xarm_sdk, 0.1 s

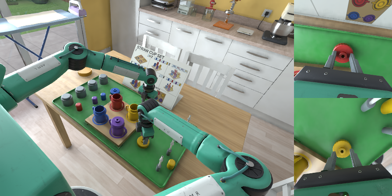R 513 -110 57, 0 0 -100, -64 -77 0, 40. L 725 33 38, 0 -1 -100, -1 -100 1, 40. Base. Camera 131 -329 721, 63 39 -67, 60 -80 10
right.set_servo_cartesian([512.6, -110.0, 56.8, 179.9, 0.0, -39.4])
right.set_gripper_position(311)
left.set_servo_cartesian([724.8, 33.4, 38.3, 179.3, 0.1, -0.6])
left.set_gripper_position(307)
base.move(0.0, 0.0, 0.0)

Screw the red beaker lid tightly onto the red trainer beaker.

right.set_servo_cartesian([512.4, -110.0, 57.0, 179.9, 0.0, -39.4])
left.set_servo_cartesian([724.1, 33.8, 38.1, 179.3, 0.1, -0.6])
left.set_gripper_position(0)
base.move(0.0, 0.2, 0.0)
